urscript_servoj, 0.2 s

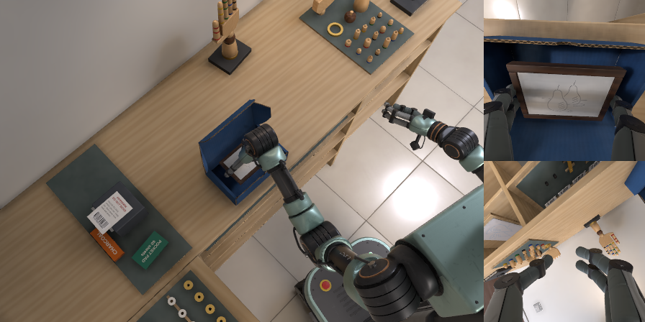R joints -31 11 133 10 -35 -59, 463 -234 144, 91 13 -41, 9 88 47, 34, tips 0 -26 146, 12 25 147, -12 25 147. L joints 25 -4 88 -6 -99 -80, 590 225 79, 24 5 -97, -18 98 0, 126, tips 0 77 144, 12 -76 145, -12 -75 145. Torso joints 741. Base. Camera 140 517 1402, 32 -19 -93, -54 -84 -1
servoj([-0.5332, 0.1990, 2.3200, 0.1751, -0.6194, -1.0268]) # right
rq_move(186) # right
set_thumb([0.000, -0.026, 0.146]) # right
set_index([0.012, 0.025, 0.147]) # right
set_middle([-0.012, 0.025, 0.147]) # right
servoj([0.4288, -0.0647, 1.5441, -0.1121, -1.7278, -1.4007]) # left
rq_move(0) # left
set_thumb([0.000, 0.077, 0.144]) # left
set_index([0.012, -0.076, 0.145]) # left
set_middle([-0.012, -0.075, 0.145]) # left
set_torso([0.741])
set_base([0.000, 0.000, 0.0000])

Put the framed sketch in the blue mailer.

set_index([0.012, 0.026, 0.147]) # right
set_middle([-0.012, 0.026, 0.147]) # right
servoj([0.3992, -0.0614, 1.4790, -0.1079, -1.6314, -1.3922]) # left
rq_move(11) # left
set_thumb([0.000, 0.058, 0.150]) # left
set_index([0.012, -0.061, 0.150]) # left
set_middle([-0.012, -0.061, 0.150]) # left
